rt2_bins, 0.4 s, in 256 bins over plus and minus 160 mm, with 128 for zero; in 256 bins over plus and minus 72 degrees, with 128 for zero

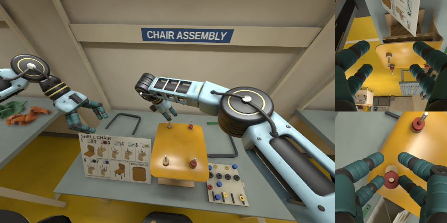R 540 27 1087, 23 -41 -88, -87 -49 0, 17, tips 19 -17 131, 19 17 131, -19 17 131, -19 -17 131. L 388 307 1170, -7 -45 -89, 99 -16 0, 55, tips 19 36 131, 19 -35 131, -19 -35 131, -19 36 131. Base. Camera 136 10 1499, 72 6 -70, 8 -100 0

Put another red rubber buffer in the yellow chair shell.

0 128 127 120 128 128 128 216 128 128 128 128 128 128 128 127 128 128 129 128 128 128 128 128 128 128 129 128 128 128 128 128 128 128 128 128 128 128 128 128 128 128
